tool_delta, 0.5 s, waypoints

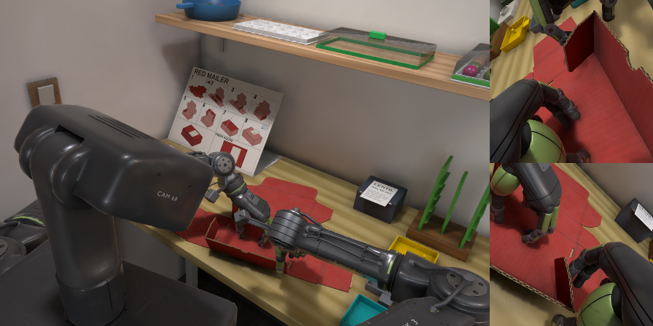R 131 657 687, -2 100 8, 40 -6 91, 43, tips 15 19 125, 24 77 125, 6 76 125, -10 40 66, -21 39 60. L 59 697 810, -1 100 0, -95 -1 30, 37, tips 15 -21 124, 24 -73 126, 6 -73 125, -10 -40 66, -21 -39 60. Base. Camera 715, 3 50 87, 100 -6 0

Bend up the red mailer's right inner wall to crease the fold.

R442514494496518510499t500500499i500498500m500500500r500500499l500500500 L502502519496501500507t500500499i500486501m500499501r500500500l500499500 B500500500
